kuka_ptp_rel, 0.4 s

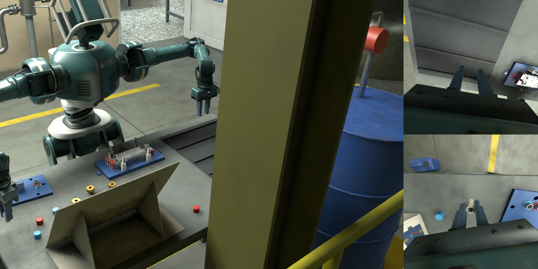R joints 99 80 -114 92 -89 75 -93, 410 -497 55, 1 0 -100, -97 -24 -1, 19. L joints 125 83 -119 118 -84 93 34, 358 382 169, -1 0 -100, -1 -100 0, 30. Torso joints 415. Base. Camera 1640 -743 1041, -65 57 -50, 63 77 6

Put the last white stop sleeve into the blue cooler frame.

R: PTP_REL {A1 0.86, A2 1.22, A3 3.14, A4 16.73, A5 -3.31, A6 3.79, A7 27.41}
R: GRIP(15.2)
